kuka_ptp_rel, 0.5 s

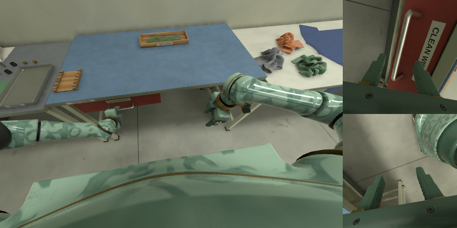R joints 44 61 -62 134 94 -100 17, 318 -209 934, 4 17 -98, -99 16 -1, 57. L joints 67 42 -122 95 2 -63 49, 501 258 789, 78 0 -62, 62 -1 78, 50. Torso joints 385. Base. Camera 114 -10 1403, 47 -7 -88, -15 -99 0

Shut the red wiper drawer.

R: PTP_REL {A1 0.33, A2 0.08, A3 0.07, A4 0.21, A5 0.43, A6 -0.26, A7 0.25}
L: PTP_REL {A1 0.91, A2 10.83, A3 -0.76, A4 21.26, A5 1.79, A6 -13.58, A7 -0.65}
L: GRIP(67.7)
SET_torso({t1 -2.0})
